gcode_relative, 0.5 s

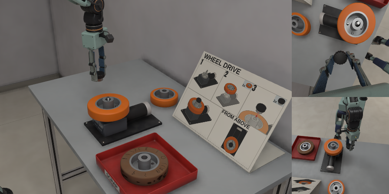R 567 118 186, 2 -1 -100, -76 -65 -1, 48. Base. Camera 236 -1091 779, 36 79 -49, 91 -41 0

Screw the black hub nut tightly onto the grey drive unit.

G91 G1 X-4.5 Y-72.8 Z15.2 A-0.2 B0.3 C19.5 S37.5
